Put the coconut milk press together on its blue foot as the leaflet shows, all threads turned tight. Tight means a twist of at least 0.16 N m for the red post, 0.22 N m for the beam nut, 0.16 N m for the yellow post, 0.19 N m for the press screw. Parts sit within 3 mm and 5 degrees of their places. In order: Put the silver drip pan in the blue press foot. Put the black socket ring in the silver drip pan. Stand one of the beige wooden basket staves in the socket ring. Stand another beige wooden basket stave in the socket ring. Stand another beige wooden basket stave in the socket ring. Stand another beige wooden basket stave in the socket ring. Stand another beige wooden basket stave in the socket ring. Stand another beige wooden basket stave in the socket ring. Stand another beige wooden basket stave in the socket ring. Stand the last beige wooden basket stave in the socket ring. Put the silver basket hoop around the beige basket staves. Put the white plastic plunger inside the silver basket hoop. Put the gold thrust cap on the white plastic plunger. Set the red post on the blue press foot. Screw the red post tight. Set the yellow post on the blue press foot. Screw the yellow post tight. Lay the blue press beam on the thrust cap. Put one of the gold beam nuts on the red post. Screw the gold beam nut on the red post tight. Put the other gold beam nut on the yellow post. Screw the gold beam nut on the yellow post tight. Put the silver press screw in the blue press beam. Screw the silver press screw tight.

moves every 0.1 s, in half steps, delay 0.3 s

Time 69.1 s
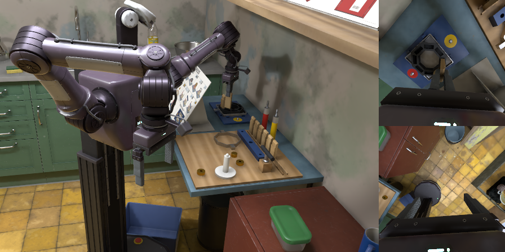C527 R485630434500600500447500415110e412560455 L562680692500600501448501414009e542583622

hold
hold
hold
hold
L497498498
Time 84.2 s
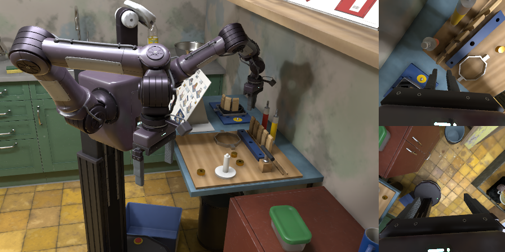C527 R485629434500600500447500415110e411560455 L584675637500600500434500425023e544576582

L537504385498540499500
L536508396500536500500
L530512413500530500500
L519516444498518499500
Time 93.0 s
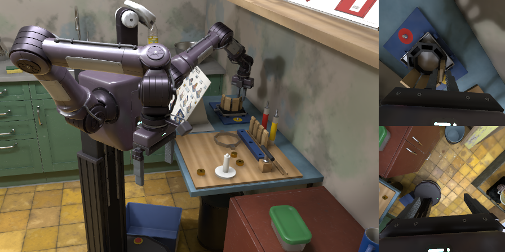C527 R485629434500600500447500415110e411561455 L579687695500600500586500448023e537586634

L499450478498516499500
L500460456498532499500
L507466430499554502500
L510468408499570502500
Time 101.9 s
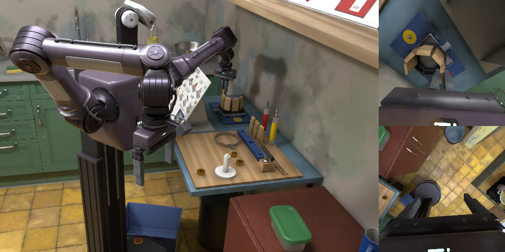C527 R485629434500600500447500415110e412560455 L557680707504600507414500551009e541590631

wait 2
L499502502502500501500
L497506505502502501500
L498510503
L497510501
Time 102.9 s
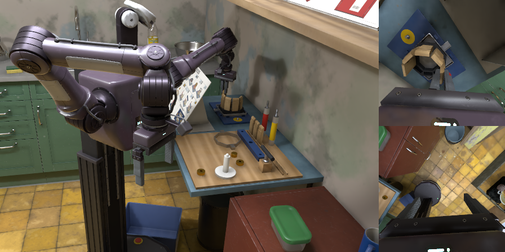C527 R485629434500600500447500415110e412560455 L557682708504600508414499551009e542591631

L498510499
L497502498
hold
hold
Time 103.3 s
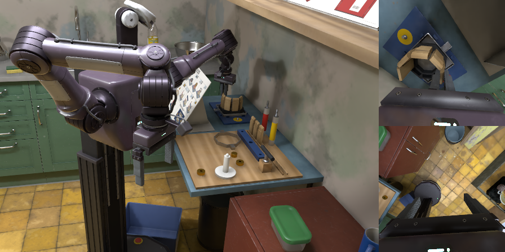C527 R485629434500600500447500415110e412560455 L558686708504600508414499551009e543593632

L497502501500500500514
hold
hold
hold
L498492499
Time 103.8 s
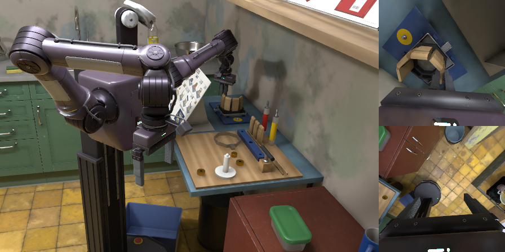C527 R485629434500600500447500415110e412560455 L557687707504600508414499551009e543593631

L498462496
L498434492500498500500
L506432471497492501500
L518442446497488501500
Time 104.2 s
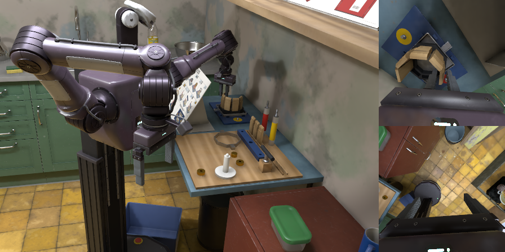C527 R485629435500600500447500415110e412560455 L558687708504600508414499551023e543593631

L531462416496480502500
L539480391494472503500
L542492376492464502500
L543498375490456501500
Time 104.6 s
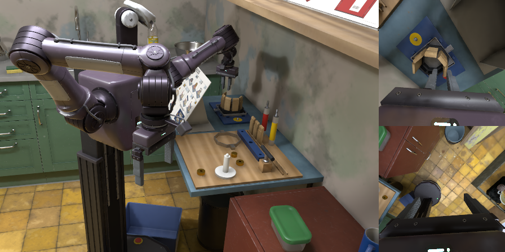C527 R485629434500600500447500415110e412560455 L560673701503600507412499547023e543586624

L542506376487452502500e491466437
L543512379488454500500e486468445
L545512380491462499500
L547510377493472500500
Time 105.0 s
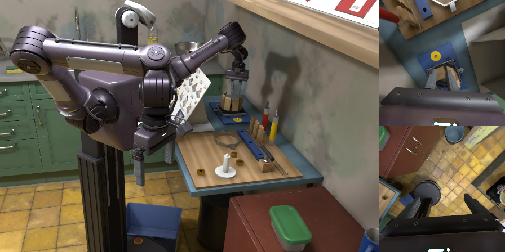C527 R485630434500600500447500415110e412560455 L570671675500600502402500521023e546579605

L549510378494478499500
L549512380495482497500
L545512387497484498500e486492457
L539514402496486500500
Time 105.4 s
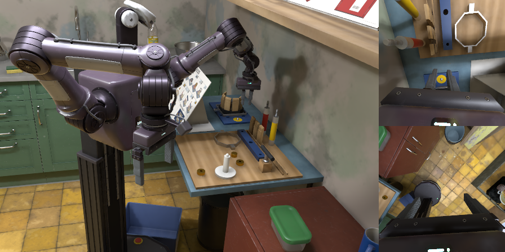C527 R485629434500600500447500415110e411560455 L580674648500600495400499492023e543574591

L525518434497490498500
L513520466
L506514485498498499500
L503508495
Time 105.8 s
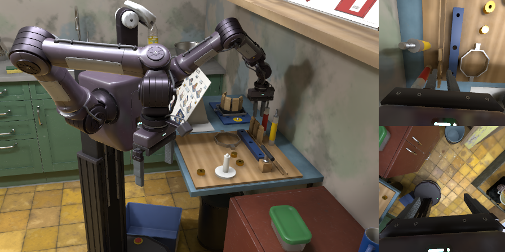C527 R485630434500600500447500415110e411561455 L591677623501600492402500479023e541572581

L499502497
hold
hold
L497498501
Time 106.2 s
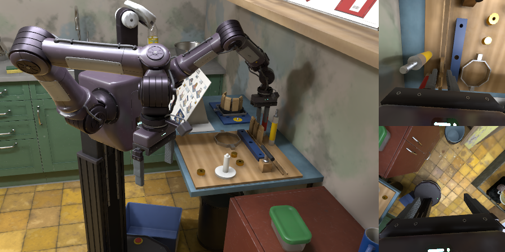C527 R485629434500600500447500415110e411561455 L593681618502600492403500476023e542574579

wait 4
L496500502
hold
L499498502
hold
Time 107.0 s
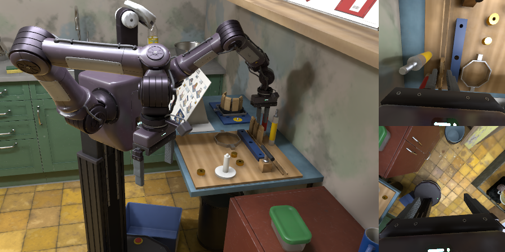C527 R485629434500600500447500415110e411561455 L593681618502600491403500476023e542574579

hold
L497518501
L497534501
L498538499
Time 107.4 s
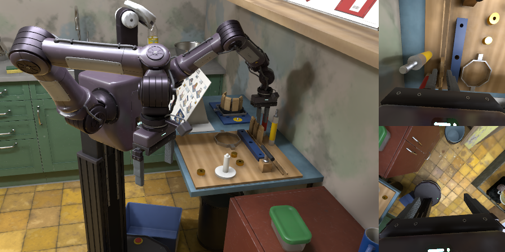C527 R485629434500600500447500415110e411561455 L593681618502600492403500476023e542574579

L500534500500498500500
L497520501
L497504501
hold
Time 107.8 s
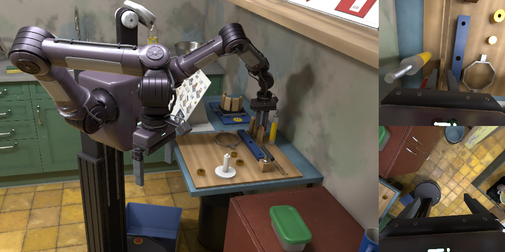C527 R485629434500600500447500415110e411561455 L593687618502600491403500476023e544577579

hold
hold
Le507516483
Le516536468
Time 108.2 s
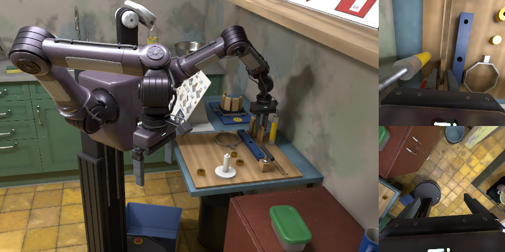C527 R485629434500600500447500415110e411561455 L593690618502600491403500476023e546579580

Le517542463
Le518546466
Le516550468
Le512540479
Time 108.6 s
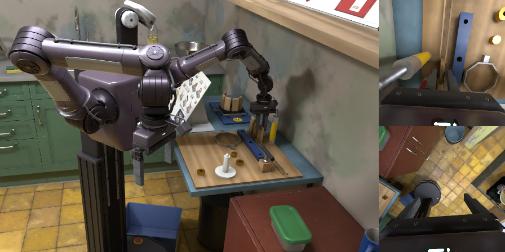C527 R485629434500600500447500415110e411560455 L593690618502600492403500476023e547582576

hold
hold
L497498501500500500477
hold
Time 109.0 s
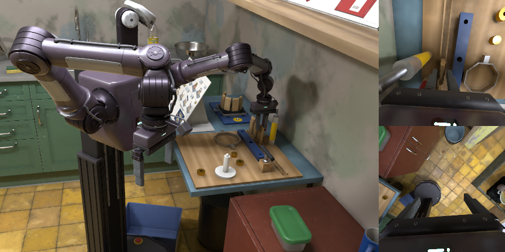C527 R485630434500600500447500415110e411561455 L593690618502600492403500476023e550592570

hold
hold
hold
hold
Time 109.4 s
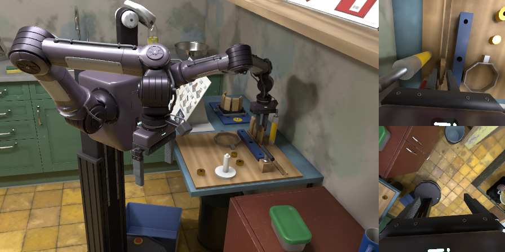C527 R485629434500600500447500415110e411561455 L593690618502600492403500476023e550592570

hold
L497480501
L496454500500498500500e483460506
L478446499500486500500e472446500
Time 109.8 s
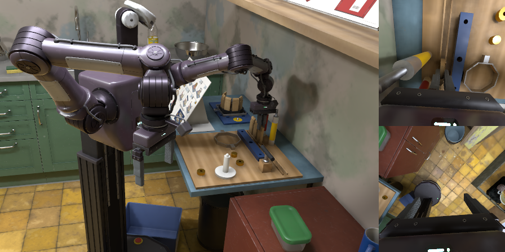C527 R485629434500600500447500415110e411561455 L593690618502600492403500476009e550592570

L456454500500468500500e468456484
L433468500500448500500e464466470
L414480501500432500500e461470463
L414490508500422500500e464474470
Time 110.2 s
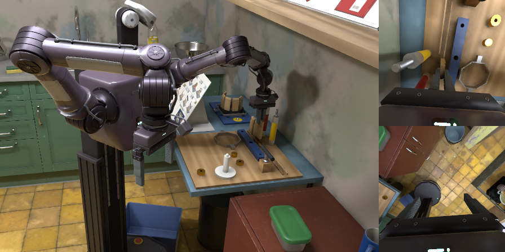C527 R485629434500600500447500415110e411560455 L590681618503600492405500468009e547585570

L424496518500420500500e478488478
L446498533500420500500e494496494
L468498546499418502500e504492514
L492500558499418502500e510490534
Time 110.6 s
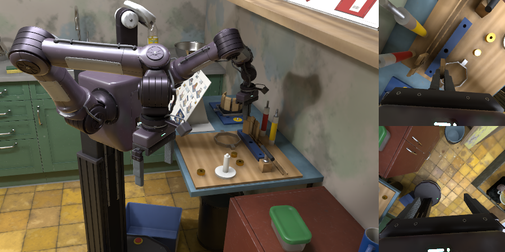C527 R485630434500600500447500415110e411561455 L573678619507600494435500424009e538577563

L511500569500418500500e515492546
L525500580500418500500e518494559
L537500587500418500500e521496570
L549502594500418500500e521500582
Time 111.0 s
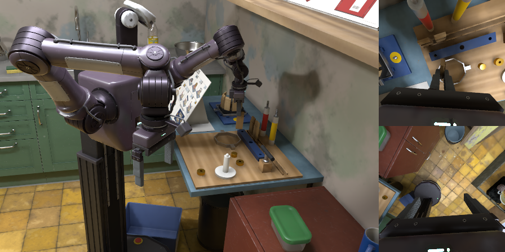C527 R485630434500600500447500415110e411560455 L568678630509600499493500400009e539575566

L558502599501418498500e518506592
L561500601501418498500e512510598
L559500602503418499500e508514602
L548498600503416499500
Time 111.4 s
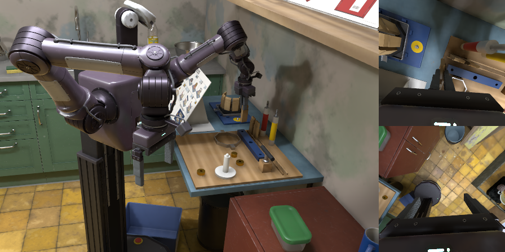C527 R485630434500600500447500415110e411560455 L578678650507600504554500416009e543575583

L538498597501416498500
L526496594501418498500
L512494590501418498500
L496494586501418498500
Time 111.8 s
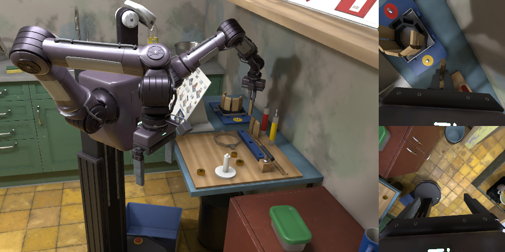C527 R485629434500600500447500415110e411561455 L590679672502600508594500465009e545577606

L479492583500418500500
L461490579502418501500
L446490573503420499500
L444494560501430498500
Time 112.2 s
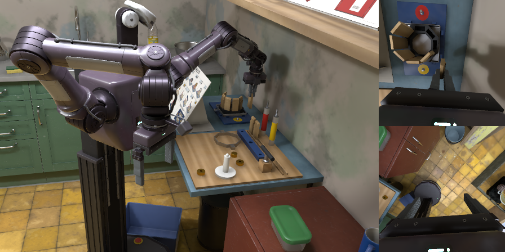C527 R485629434500600500447500415110e411561455 L592678693497600508596500528009e540584627

L450498550500444500500
L464506534502460501500
L480514518502478501500
L490512508500490500500
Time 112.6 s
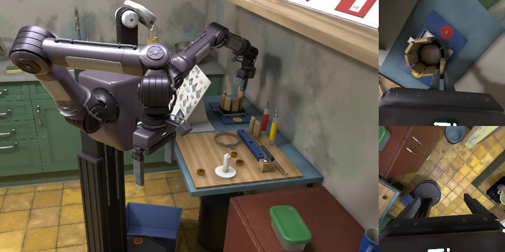C527 R485629434500600500447500415110e411561455 L581677708494600505565500576009e533587639

L494508503500496500500
L495500501500498500500
hold
hold
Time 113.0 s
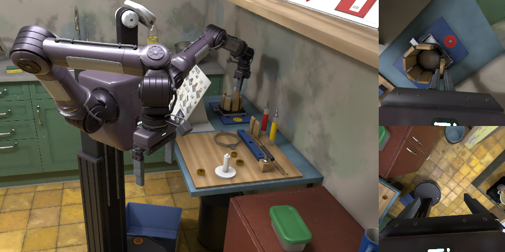C527 R485629434500600500447500415110e412561455 L578680712492600504552500586009e531590643

hold
hold
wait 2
L497498498
hold
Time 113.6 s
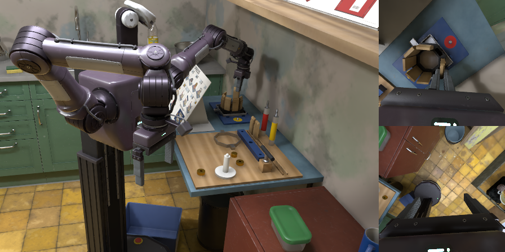C527 R485629434500600500447500415110e412561455 L577680712492600504551500586009e531591643

L497496498
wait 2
L497508498
L497518498501500498500
L496520500
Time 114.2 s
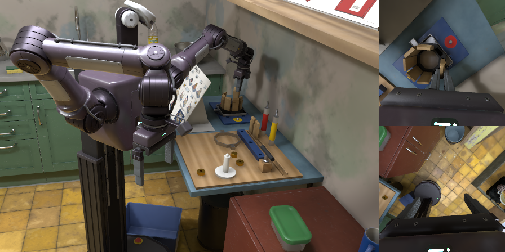C527 R485629434500600500447500415110e412561455 L577680712492600504551500586009e531590643

L496518500
L497518498
L498516499
L497508501
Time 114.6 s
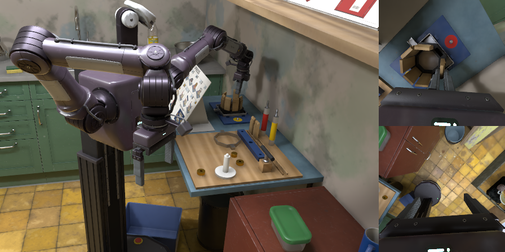C527 R485629434500600500447500415110e412561455 L577684712493600505551500586009e532591643

hold
L497500498
L497500498
L497500498500500500514
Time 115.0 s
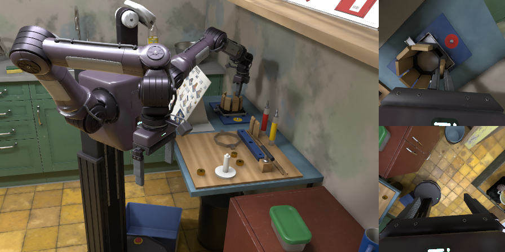C527 R485629434500600500447500415110e412561455 L577687712493600505551500586009e532593644

hold
hold
hold
hold
hold
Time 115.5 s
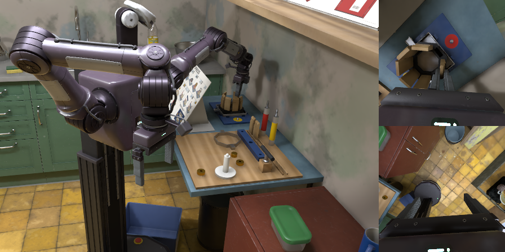C527 R485629434500600500447500415110e412561455 L577687712493600505551499586009e532593643

L497492501
L497464498500502500500
L498436496500510500500
L502438485499536497500
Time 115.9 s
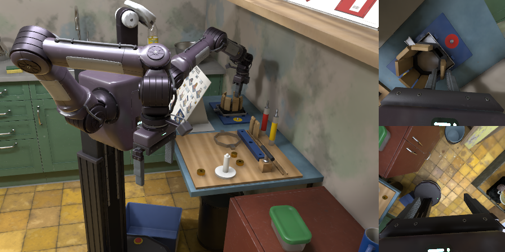C527 R485629434500600500447500415110e412561455 L577687712493600505551500586023e532593644

L502456473498564496500
L505476468497578498500
L507492465498582499500
L507498456497582498500
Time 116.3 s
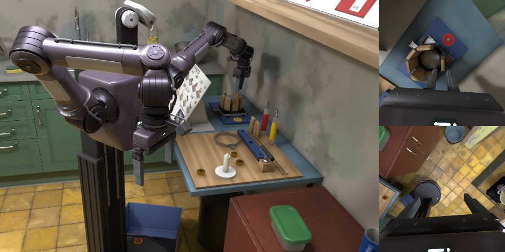C527 R485629434500600500447500415110e412561455 L578676710495600506567499574023e531587641

L506498446496582500500
L504496433496582500500
L507496421496584500500
L509496410497584501500
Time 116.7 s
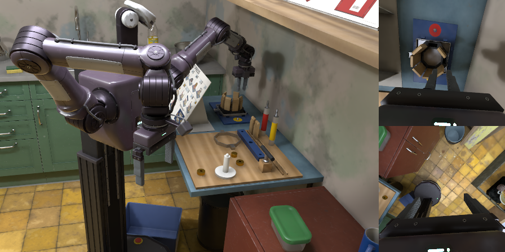C527 R485629434500600500447500415110e412560455 L580674701499600505598500519023e534582634

L509498401497582501500
L510498392496582502500
L509496385496582502500
L510496381496582502500
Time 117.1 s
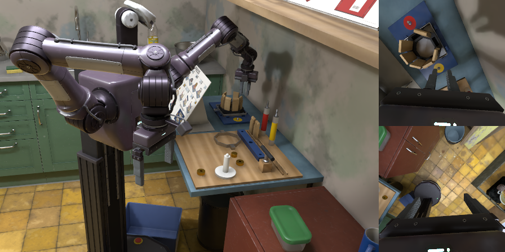C527 R485629434500600500447500415110e412561455 L582674682501600503590500456023e540578620

L510496381498584503500
L507496388500584504500
L508498400500582504500
L508500415497582505500
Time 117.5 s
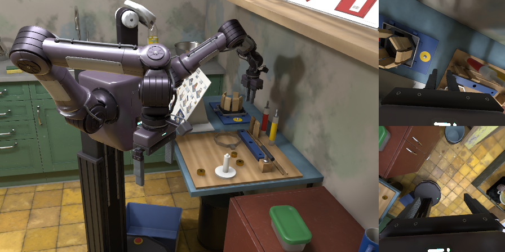C527 R485629434500600500447500415110e411560455 L585674656500600500545500411023e545576599

L509502429500582504500
L507504444501582503500
L507504456501584503500
L507504472502584504500
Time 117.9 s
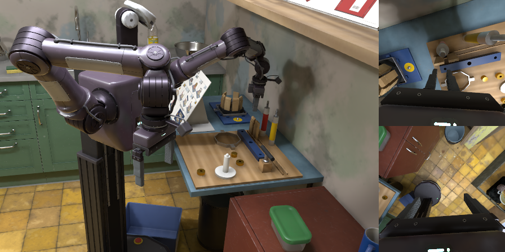C527 R485630434500600500447500415110e411560455 L587674635497600501483500402023e546580579

L506506485502582504500e501518478
L506512494501578503500e500508488
L505516499502572501500e504516486
L503518502502550501500
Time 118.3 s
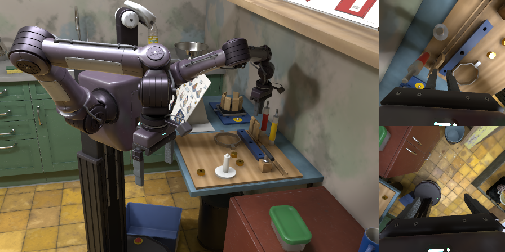C527 R485630434500600500447500415110e411560455 L589675626496600506427501432023e546586567

L502520501502528501500
L500516500500514500500
L498508499501508498500
hold
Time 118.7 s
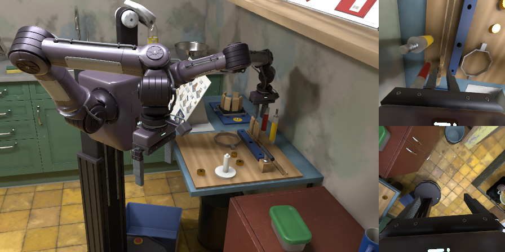C527 R485629434500600500447500415110e411560455 L591679626497600508404500472023e547589564

L497498501500500500500
hold
hold
hold
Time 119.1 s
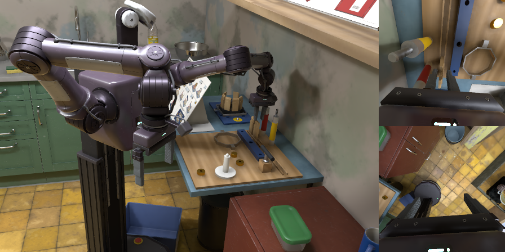C527 R485629434500600500447500415110e411560455 L591681626498600509403500477023e548592563

hold
hold
L498498503
hold
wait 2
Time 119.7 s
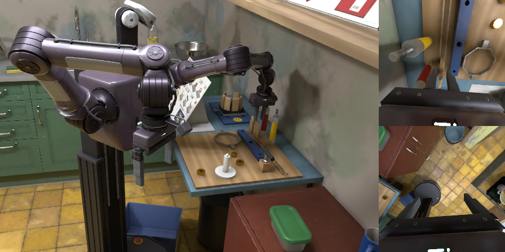C527 R485629434500600500447500415110e411560455 L591681626498600509403500477023e548591563

L497518501
L497536501500498500500
L499540502
L501532503
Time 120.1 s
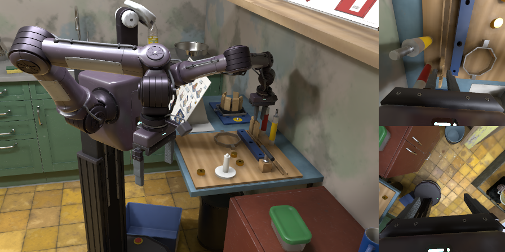C527 R485629434500600500447500415110e411560455 L591682626498600509403500477023e548591564

L499518502
hold
hold
hold
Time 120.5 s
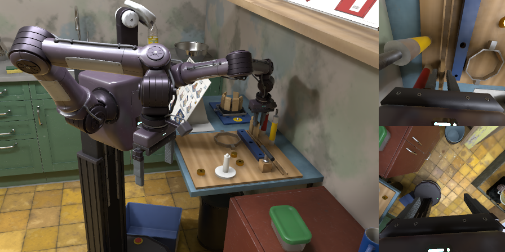C527 R485629434500600500447500415110e411560455 L591690626498600509403500476023e550596564

L497498501500500500477
hold
hold
hold
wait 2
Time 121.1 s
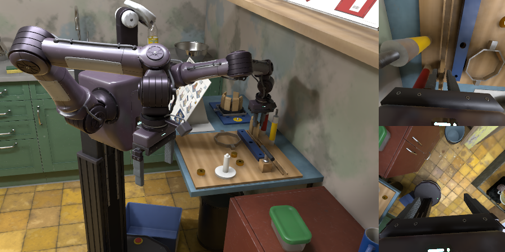C527 R485629434500600500447500415110e411560455 L591690626498600509403500476023e550596564

hold
hold
L498494499
L498470499
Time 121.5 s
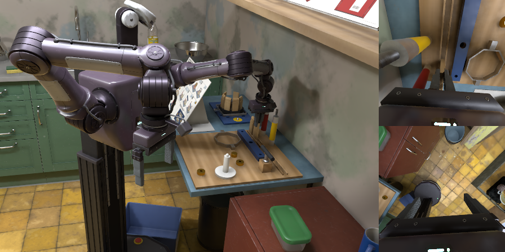C527 R485629434500600500447500415110e411560455 L591690626498600509403500476009e550596564

L494442499
L481424493
L468418488e465452480
L460424486e456440484
L460436488e460448486
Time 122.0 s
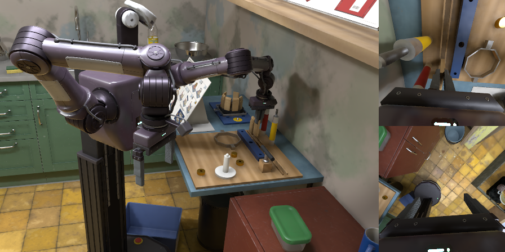C527 R485629434500600500447500415110e411560455 L591684626498600509403500476009e549593564

L471464494e477474489
L485490498
hold
hold
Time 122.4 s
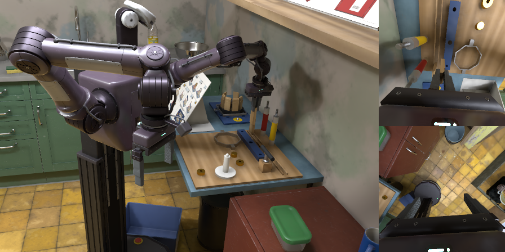C527 R485629434500600500447500415110e411560455 L583667624498600509403500476009e540582560

L496500502
hold
B500500501
B501500509
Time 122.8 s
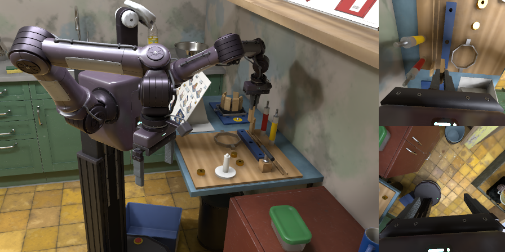C527 R485630434500600500447500415110e411560455 L582666623498600509403500476009e539581559

B502500525
B503501541
B504501553
B505501561
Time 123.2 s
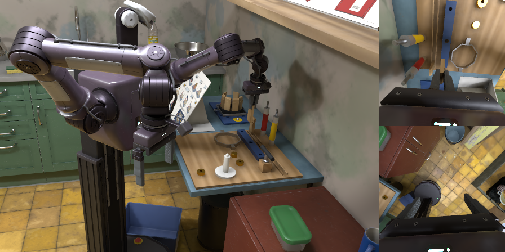C527 R486629434500600500448500415110e412560454 L581666625498600509403500475009e539581560

B505501564
B504501561
B503501554
B503501542
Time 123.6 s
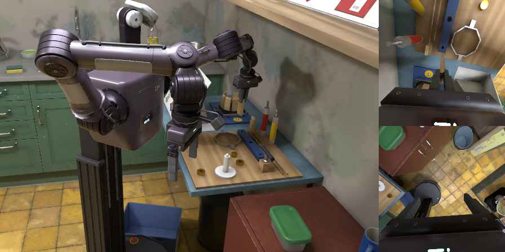C527 R506630442500600500462500408110e430560451 L570666645496600508408500460009e539581574

B502500526
hold
hold
hold
